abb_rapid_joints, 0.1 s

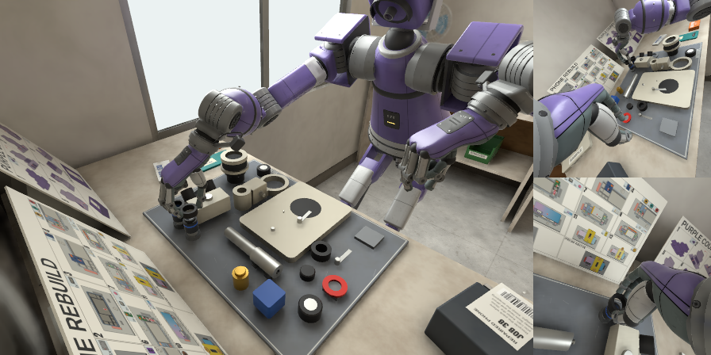R joints 95 15 -42 69 21 -86 44, 707 -128 100, 0 1 -100, 97 -25 0, 31, tips 15 23 124, 24 69 125, 7 69 125, -10 42 56. L joints 93 76 -39 124 94 -76 6, 446 240 216, 0 0 -100, -76 65 0, 12, tips 15 -28 125, 15 -66 126, 7 -44 74, -10 -40 66. Torso joints 341. Base. Camera 932 361 514, -58 -60 -55, -72 69 -1
T_ROB_R: MoveAbsJ [95.2,14.7,-42.4,69.0,21.4,-86.2,44.0], vmax, fine, tool0;
T_ROB_R: g_MoveTo 30.6;
T_ROB_R: Set_thumb [15.0,23.1,124.1];
T_ROB_R: Set_index [24.2,68.8,125.4];
T_ROB_R: Set_middle [6.8,68.6,125.1];
T_ROB_R: Set_ring [-10.4,42.3,56.4];
T_ROB_L: MoveAbsJ [93.2,76.1,-39.1,124.2,93.5,-75.7,5.9], vmax, fine, tool0;
T_ROB_L: g_MoveTo 11.7;
T_ROB_L: Set_thumb [15.4,-28.1,124.5];
T_ROB_L: Set_index [15.1,-65.5,125.7];
T_ROB_L: Set_middle [6.7,-44.1,73.8];
T_ROB_L: Set_ring [-10.2,-40.0,66.0];
Set_torso [340.9];
Set_base [0.0,0.0,0.0];

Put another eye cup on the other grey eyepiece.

T_ROB_R: MoveAbsJ [94.4,15.7,-42.9,69.0,21.5,-85.2,44.6], vmax, fine, tool0;
T_ROB_R: g_MoveTo 15.6;
T_ROB_R: Set_thumb [16.3,40.4,120.0];
T_ROB_R: Set_index [22.7,58.5,122.7];
T_ROB_R: Set_middle [6.4,60.4,122.5];
T_ROB_R: Set_ring [-10.3,41.9,56.7];
T_ROB_L: Set_thumb [15.8,-28.0,124.5];
T_ROB_L: Set_index [15.1,-66.0,125.6];
T_ROB_L: Set_middle [6.6,-44.4,73.4];
T_ROB_L: Set_ring [-10.2,-40.0,66.1];
Set_base [0.0,-0.2,0.0];
